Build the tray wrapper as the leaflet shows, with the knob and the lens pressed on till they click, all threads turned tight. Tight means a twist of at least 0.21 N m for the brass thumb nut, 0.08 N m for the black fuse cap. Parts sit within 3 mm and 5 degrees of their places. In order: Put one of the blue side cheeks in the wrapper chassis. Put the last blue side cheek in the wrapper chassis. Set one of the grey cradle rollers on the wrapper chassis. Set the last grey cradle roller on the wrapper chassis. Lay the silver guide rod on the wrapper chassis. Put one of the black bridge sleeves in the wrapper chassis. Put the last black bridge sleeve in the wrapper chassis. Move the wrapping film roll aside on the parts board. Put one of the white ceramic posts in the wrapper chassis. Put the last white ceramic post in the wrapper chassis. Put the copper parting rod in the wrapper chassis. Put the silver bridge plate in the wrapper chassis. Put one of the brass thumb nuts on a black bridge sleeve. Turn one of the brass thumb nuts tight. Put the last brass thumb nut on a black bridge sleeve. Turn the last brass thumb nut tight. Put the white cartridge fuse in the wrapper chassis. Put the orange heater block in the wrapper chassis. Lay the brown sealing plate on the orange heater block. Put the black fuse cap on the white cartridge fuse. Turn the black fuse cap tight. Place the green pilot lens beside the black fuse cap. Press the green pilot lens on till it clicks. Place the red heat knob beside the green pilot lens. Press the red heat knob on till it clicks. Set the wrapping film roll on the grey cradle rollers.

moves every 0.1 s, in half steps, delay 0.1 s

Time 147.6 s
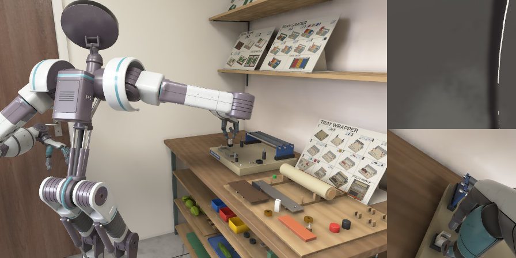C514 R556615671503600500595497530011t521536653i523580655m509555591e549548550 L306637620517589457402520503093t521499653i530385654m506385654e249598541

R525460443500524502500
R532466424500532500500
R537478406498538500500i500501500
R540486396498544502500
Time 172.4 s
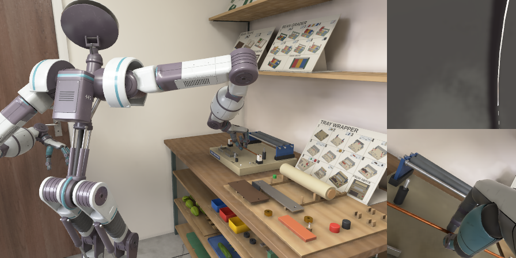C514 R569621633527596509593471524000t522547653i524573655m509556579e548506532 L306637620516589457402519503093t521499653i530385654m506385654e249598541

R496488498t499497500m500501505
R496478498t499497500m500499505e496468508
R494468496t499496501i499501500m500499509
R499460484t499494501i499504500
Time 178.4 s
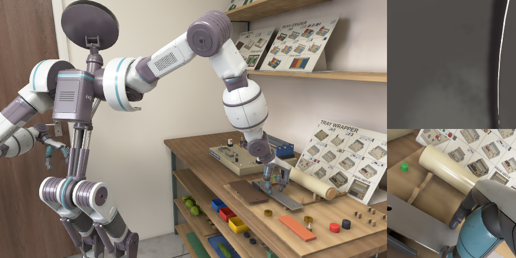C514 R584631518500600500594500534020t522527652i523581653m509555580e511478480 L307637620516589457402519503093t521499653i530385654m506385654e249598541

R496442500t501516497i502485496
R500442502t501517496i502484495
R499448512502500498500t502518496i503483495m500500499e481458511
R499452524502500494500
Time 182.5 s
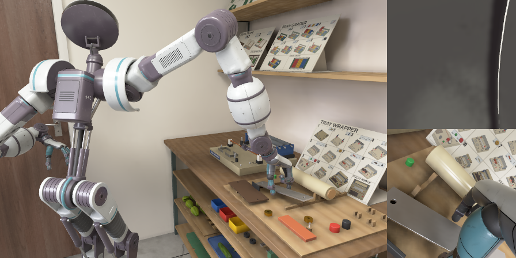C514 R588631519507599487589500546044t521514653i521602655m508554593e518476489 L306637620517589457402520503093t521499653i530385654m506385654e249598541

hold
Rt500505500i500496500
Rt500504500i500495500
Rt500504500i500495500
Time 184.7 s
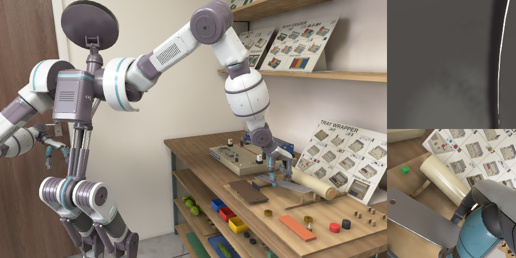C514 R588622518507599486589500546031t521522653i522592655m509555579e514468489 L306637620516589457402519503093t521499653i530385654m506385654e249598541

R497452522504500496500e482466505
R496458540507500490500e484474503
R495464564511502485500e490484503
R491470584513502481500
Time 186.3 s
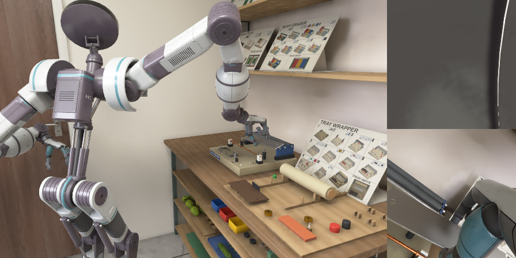C514 R584599595533594507587467536031t521522653i522592655m509555578e528469509 L306637620516589457402519503093t521499653i530385654m506385654e249598541

R498502614502502508500e544560540
R498504612499502514500
R502504604497502522500
R503510592494502530500
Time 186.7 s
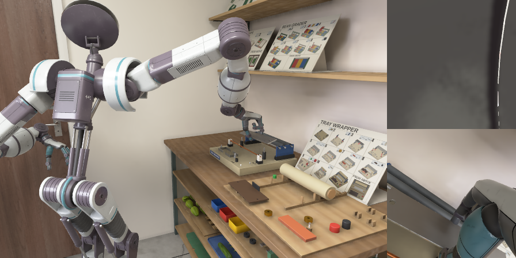C514 R584600617529596507589471535031t521522653i522592655m509555578e538482518 L306637620516589457402519503093t521499653i530385654m506385654e249598541

R504518574493502528500
R503528554493500524500
R504534532497500518500
R503534516499500510500
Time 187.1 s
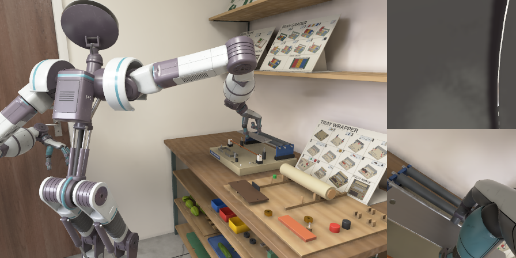C514 R583605636507600500594493534031t521522653i522592655m509555578e544497525 L306637620516589457402519503093t521499653i530385654m506385654e249598541

R502526506
R500518502
R500508500
hold
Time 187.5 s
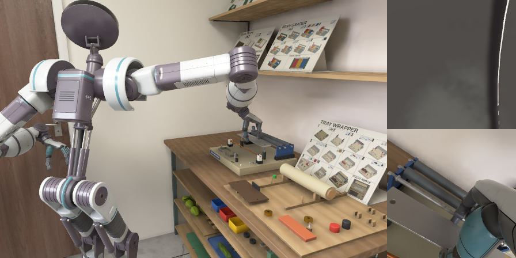C514 R584611639502600500594498534031t521522653i522592655m509555578e546504527 L307637620516589457402519503093t521499653i530385654m506385654e249598541

hold
hold
R498500498
R498504498502500500500
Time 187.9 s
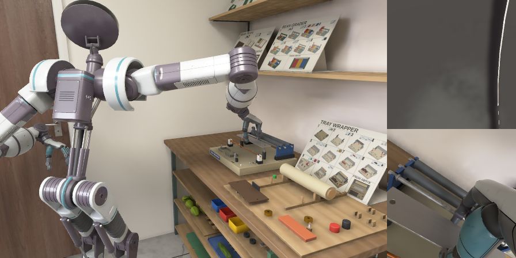C514 R584611639502600500594498534031t521522653i522592655m509555578e546505527 L306637620516589457402519503093t521499653i530385654m506385654e249598541

R500508498
R500508498502502500500
R500508500
R500510500
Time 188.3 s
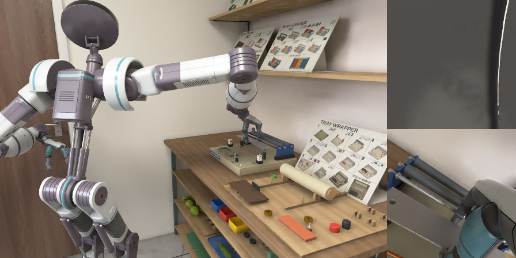C514 R584613638502600501594497533031t521522653i522592655m509555578e546505527 L306637620516589457402519503093t521499653i530385654m506385654e249598541

R500510500
R498508500
R498508500
R500508500
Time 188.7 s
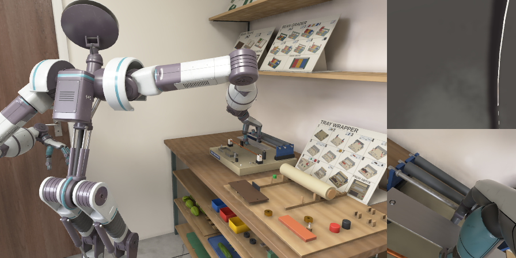C514 R584615638502600502594497533031t521522653i522592655m509555578e547507527 L306637620516589457402519503093t521499653i530385654m506385654e249598541

R500508500
R500510500
R500510500
R500510500
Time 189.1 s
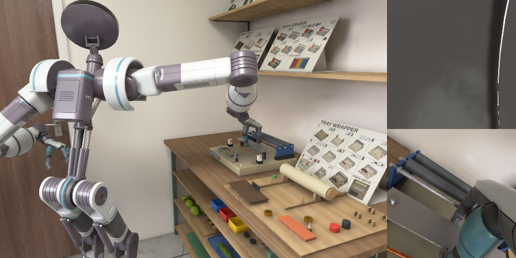C514 R584618638502600501594497533031t521522653i522592655m509555578e547508527 L306637620516589457402519503093t521499653i530385654m506385654e249598541

R500508500
R500508500
R500504500
hold
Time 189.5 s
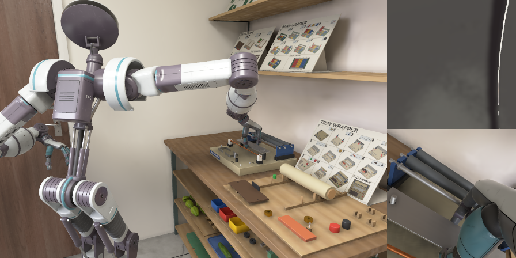C514 R584620638502600502594497533031t521522653i522592655m509555578e547510528 L306637620516589457402519503093t521499653i530385654m506385654e249598541

hold
hold
R500502500t501515498i502486498
Rt500503500i500497500
Rt500499500i500501500
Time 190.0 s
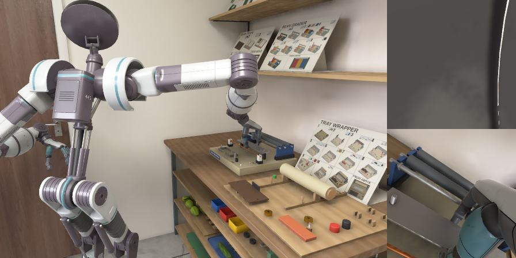C514 R584620638502600502594497533032t521522653i522593655m509555578e547510528 L306637620516589457402520503093t521499653i530385654m506385654e249598541

hold
Rt500499500
Rt500499500i500501500
Rt500496500i500503500
Rt500495500i500506500m500499506
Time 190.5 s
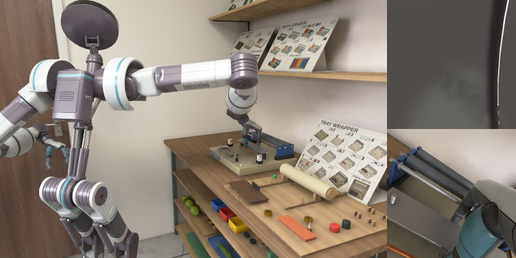C514 R584620638502600502594497533035t521520653i521595655m509555578e547510528 L306637620516589457402519503093t521499653i530385654m506385654e249598541

Rt500497500i500504500m500498509
Rm500498509
R500498500m500500508
R500492500t500501500m500501506
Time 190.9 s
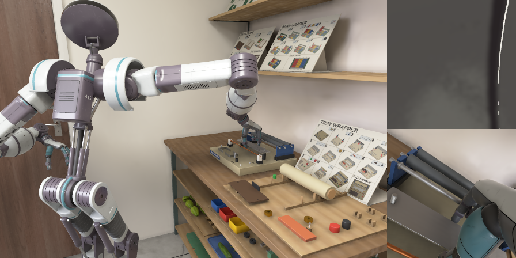C514 R583620638502600502594497533040t521516653i521599655m509553588e547510528 L306637620517589457402520503093t521499653i530385654m506385654e249598541

R500482500
R500472500
R500464498
R498456498500498500500
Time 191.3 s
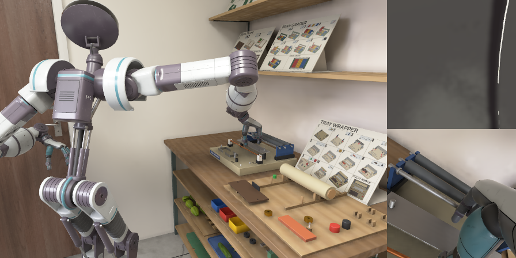C514 R584616638502600502594497533040t521517653i521599655m509554592e547508527 L306637620516589457402519503093t521499653i530385654m506385654e249598541

R500450492500496500500t500503500i500497500
R503454476500490500500t500506500i500494500
R506464456500482502500t500505500i500495500
R508476432500472502500t500504500i500495500
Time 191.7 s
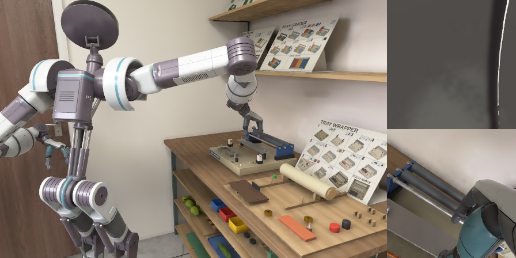C514 R584606635503600502592497538034t521520653i521596655m509554592e544496525 L306637620516589457402519503093t521499653i530385654m506385654e249598541

R511486412500464500500t500504500i501494500
R509494398500458502500
R508502390500454502500t500504500
R506506386500454502500i500496499
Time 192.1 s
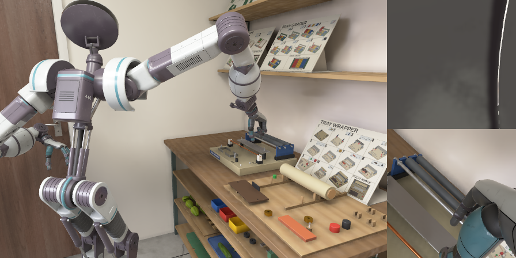C514 R586603616502600502578497562027t521525653i522590655m509554592e535476519 L306637620517589457402520503093t521499653i530385654m506385654e249598541

R502510386498454502500t500499500i499500500
R500510386498454502500t500501500
R498510386500454502500i500501500
R496512386500454502500
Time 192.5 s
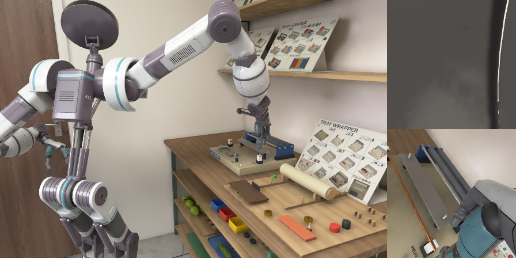C514 R586605591502600502552498585026t521526653i522589655m509554592e527466512 L306637620517589457402520503093t521499653i530385654m506385654e249598541

R494514386498454502500
R494516386498454502500
R492516387498456504500
R490518387498462504500
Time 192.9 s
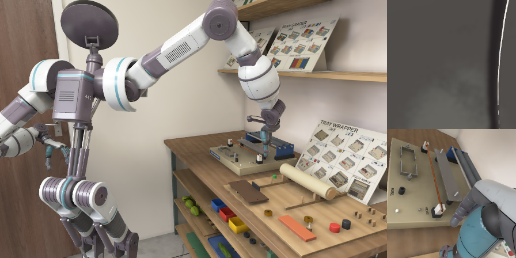C514 R585607567501600502520498598024t521527653i522589654m509554592e524465506 L306637620517589457402520503093t521499653i530385654m506385654e249598541

R488520385498468502500e497516478
R486522383498478502500e494516472
R482524383498486502500e492514472
R480524383e488514469
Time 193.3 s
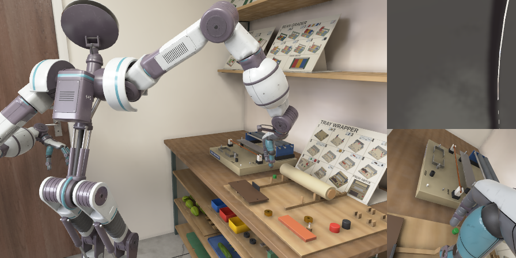C514 R582611542500600502500498600024t521527653i522589654m509554592e522467501 L306637620517589457402520503093t521499653i530385654m506385654e249598541

R478524385496496502500e486514469
R476524385e488514469
R474524386498500500500
R472526386
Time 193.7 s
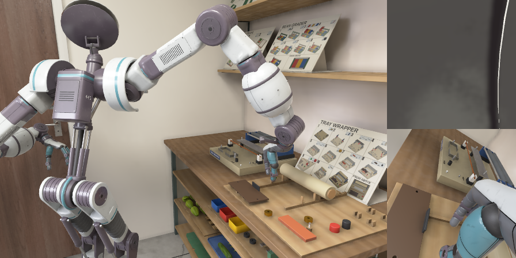C514 R576616517500600501497499600024t521527653i522589654m509554592e519471493 L306637620517589457402520503093t521499653i530385654m506385654e249598541

R468530388
R466532394
R467534406
R472534424
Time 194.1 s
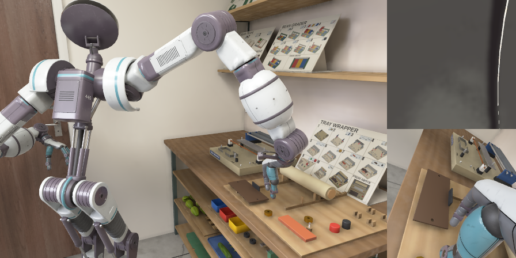C514 R570622496500600501498499600024t521527653i522589654m509554592e516476486 L306637620517589457402520503093t521499653i530385654m506385654e249598541

R481530447
R488524469496500500500
R493514486
R498506494
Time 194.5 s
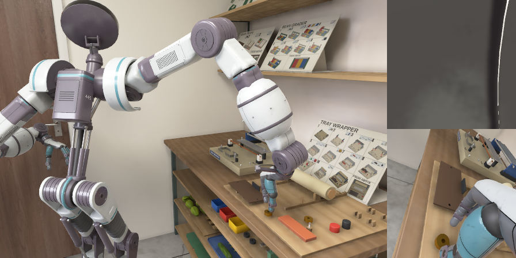C514 R565629483500600500498500600024t521527653i522589654m509554592e515481482 L306637620517589457402520503093t521499653i530385654m506385654e249598541

hold
hold
R500504500
R500512502e500510494
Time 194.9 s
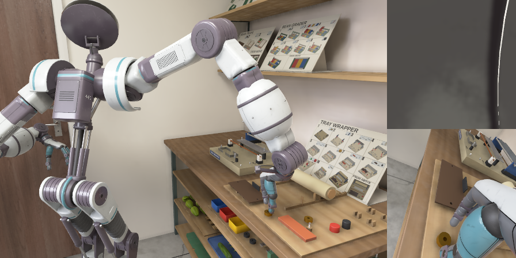C514 R565629483500600499498501600024t521527653i522589654m509554592e516482482 L306637620516589457402520503093t521499653i530385654m506385654e249598541

R502522502e504520494
R502528502e508524498
R502526500e508520500
R502518502e506514498
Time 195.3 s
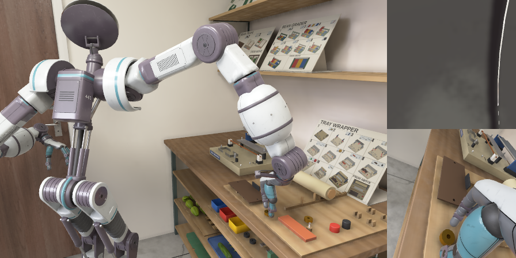C514 R565634483500600499498501600024t521527653i522589654m509554592e517485481 L306637620517589457402520503093t521499653i530385654m506385654e249598541

R500508500e502506498
hold
hold
Rt500502500
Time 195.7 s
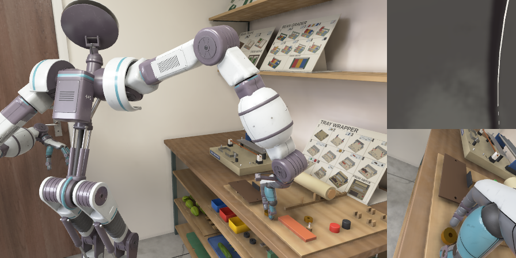C514 R566636483500600499498501600024t521527653i522589654m509554592e517487481 L306637620517589457402520503093t521499653i530385654m506385654e249598541

Rt500505500i500496500
Rt500505500
Rt500505500
Rt500504500i500496500
Rt500504500
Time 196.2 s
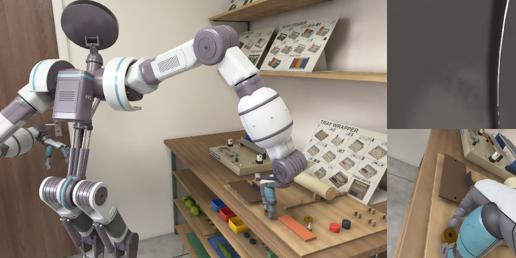C514 R566636483500600499498501600018t522532653i523585654m509554592e517487481 L306637620516589457402519503093t521499653i530385654m506385654e249598541

Rt500504500i501496500
Rt500504500i501496500
Rt500501500
Rt500502499i500499499
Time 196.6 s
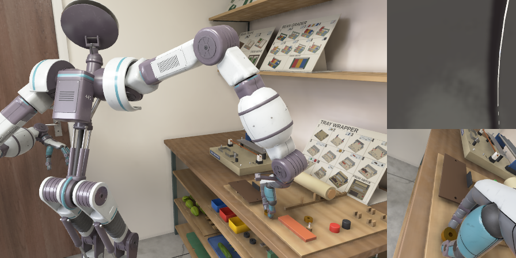C514 R566636483500600499498501600012t522536654i523581655m509554592e517487481 L306637620516589457402519503093t521499653i530385654m506385654e249598541

Rt500506498i500495498m500500498
Rt501511497i501491498m500499496
Rt501511497i501490498
Rm500500496
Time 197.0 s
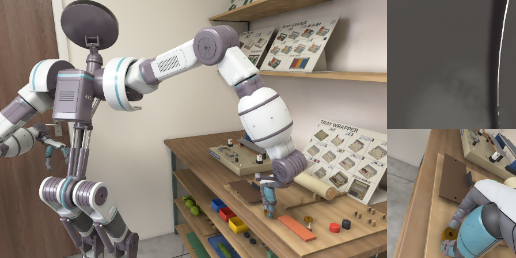C514 R566636483500600499498501600010t522537653i523581654m509554590e517487481 L306637620516589457402519503093t521499653i530385654m506385654e249598541

Rm500500496
Ri502490498m500500496
Rm500500496
hold
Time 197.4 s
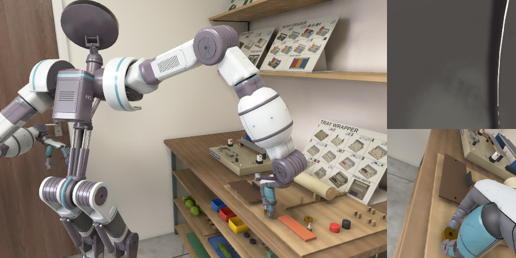C514 R566636483500600499498501600009t522538653i523581655m509554585e517487481 L306637620516589457402519503093t521499653i530385654m506385654e249598541

R500494500m500500496
R500486500
R500476500m500501497
R500466504
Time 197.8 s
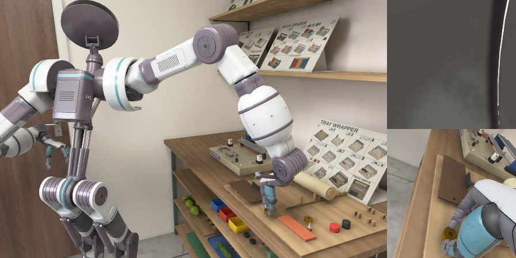C514 R566634483500600499498501600009t522538653i524581655m509554581e517486481 L307637620516589457402519503093t521499653i530385654m506385654e249598541

R505460516500506500500
R514456531500510502500m500501499
R521458553500516502500
R528464574500522500500
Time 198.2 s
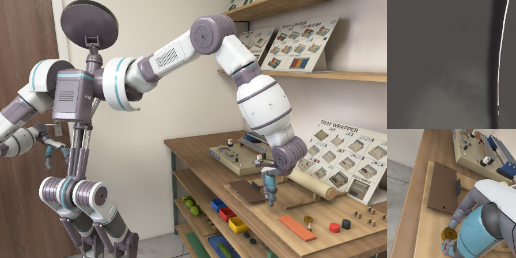C514 R568625488500600499503501600010t522538653i524581655m509555579e515479483 L306637620516589457402519503093t521499653i530385654m506385654e249598541

R531470594502528500500
R532472606502532500500
R530476612502534498500
R528478614500534498500e490474507
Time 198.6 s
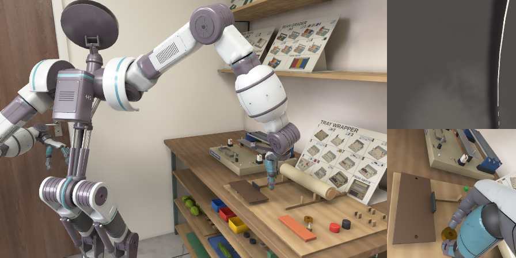C514 R575618509499600499525501597010t522538653i524581655m509556579e515470488 L306637620516589457402519503093t521499653i530385654m506385654e249598541

R524476615500534498500e490478505
R520476615502534498500
R518478615502534498500
R518480617502534498500
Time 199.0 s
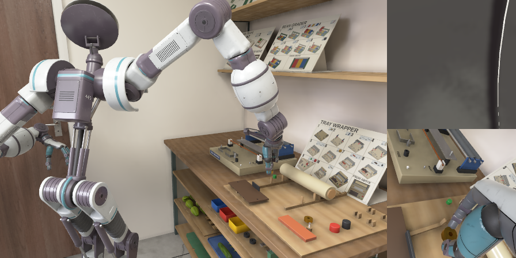C514 R580614533499600499549501587010t522538653i524581655m509556579e514465491 L306637620516589457402519503093t521499653i530385654m506385654e249598541

R514480617502534498500
R512480617500534498500
R510478617500534498500
R508480619500534498500
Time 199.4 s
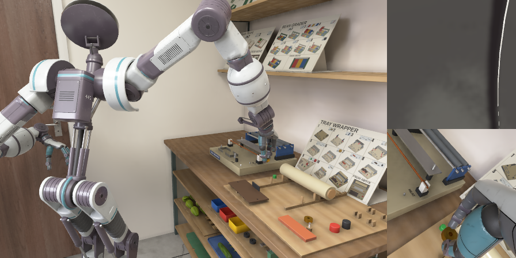C514 R583610559499600499569502572010t522538652i524581655m509556579e515466491 L306637620516589457402519503093t521499653i530385654m506385654e249598541

R506480618502530498500
R506482618502524498500
R504482620500518498500
R499484622500512498500
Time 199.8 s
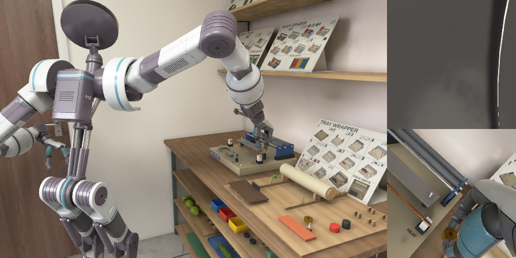C514 R584606584499600500583501556010t522538652i524581655m509556579e520479488 L306637620516589457402519503093t521499653i530385654m506385654e249598541

R495488622500506498500
R494490620
R492492618
R492494618
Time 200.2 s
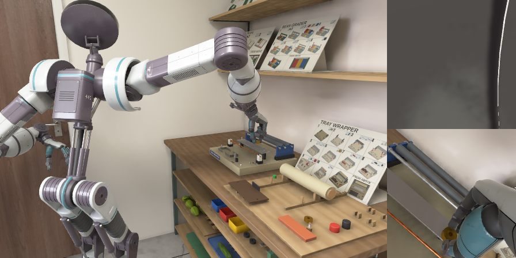C514 R583603610499600499585501552010t522538652i524581655m509556579e531490498 L306637620516589457402519503093t521499653i530385654m506385654e249598541

R490496618
R486498617
R484498617500502498500
R480500617
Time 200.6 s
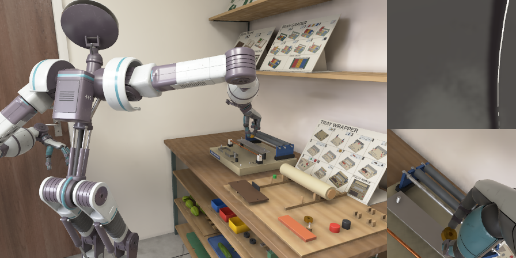C514 R580603636499600499585501552010t522538652i524581655m509556579e542505512 L306637620516589457402519503093t521499653i530385654m506385654e249598541

R476506611
R476514603t502509498i501489497
R478522583
R481524561
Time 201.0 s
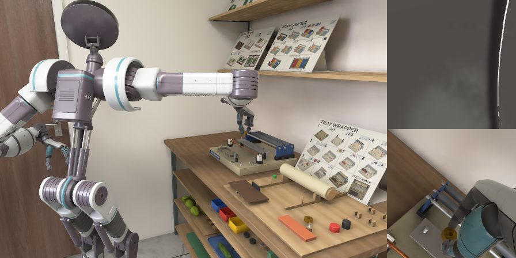C514 R576604659499600499585501552010t522538653i524581655m509556579e549524530 L306637620516589457402519503093t521499653i530385654m506385654e249598541

R488520537
R493514520
R498508506502500500500
hold
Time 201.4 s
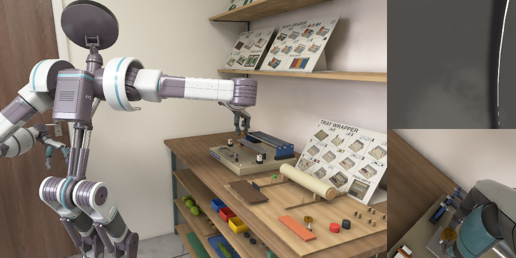C514 R573609667500600499585501552010t523537653i523580655m509556579e550532539 L306637620516589457402519503093t521499653i530385654m506385654e249598541

hold
hold
R500502498
R500504496
R500508496
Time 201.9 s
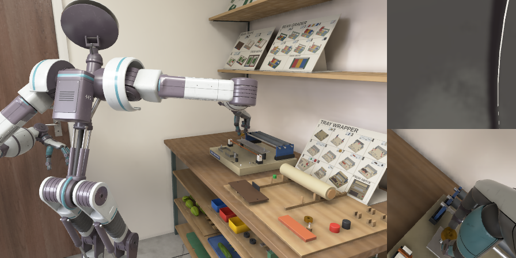C514 R573609667499600500585501552010t523537653i523580655m509556579e550532539 L306637620517589457402520503093t521499653i530385654m506385654e249598541

R500510498
R500510500
R500510500
R500510500
